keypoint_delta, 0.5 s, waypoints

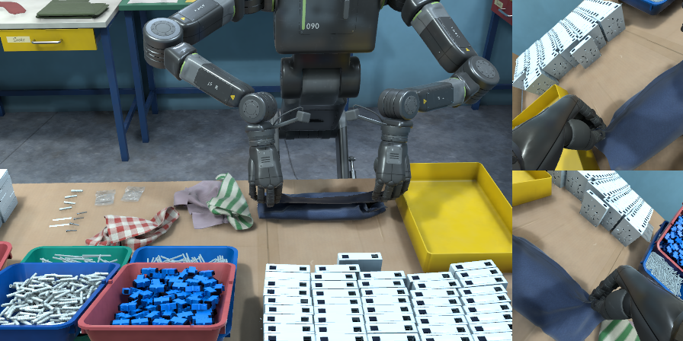R 33 746 1060, 4 97 24, 12 24 -96, 0, tips 13 43 124, 23 50 126, 4 54 125, -13 46 122, -28 49 109. L 284 743 1065, -5 97 24, 8 -24 97, 0, tips 15 -41 125, 23 -51 126, 4 -49 126, -13 -47 122, -28 -49 109. Base. Camera 808, -1 53 85, 100 1 0

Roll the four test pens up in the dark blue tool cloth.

R502535459496483539495490542t503517493i497488495m500497498r500500500l500500500 L498534458505481544504492538t502480492i498511495m501507497r500500500l500499500 B500500500
